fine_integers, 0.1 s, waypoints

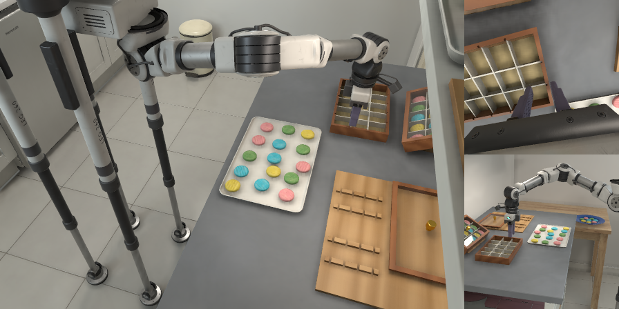R 796 158 60, 0 -1 -100, 1 -100 1, 36. Base. Camera 739 -783 758, -24 68 -69, 95 31 -2
79589,15839,5991,31293,82,19,3576,0,0,0

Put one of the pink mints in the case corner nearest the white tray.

76983,10898,6161,31294,91,-36,4929,-67,-18,-3
